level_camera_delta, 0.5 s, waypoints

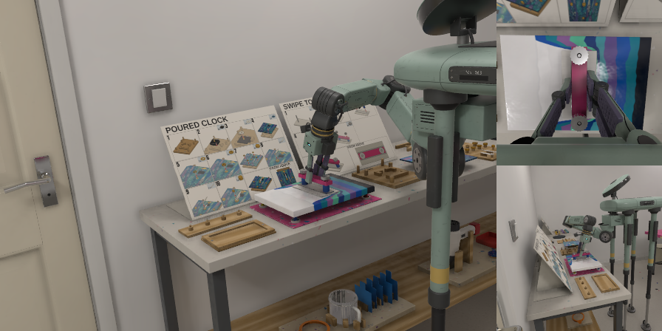R 157 455 1471, -17 94 29, 85 -1 53, 23. Base. Camera 539, -2 26 96, 100 9 0

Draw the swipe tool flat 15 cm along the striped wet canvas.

R536500522499499499477 B500500500
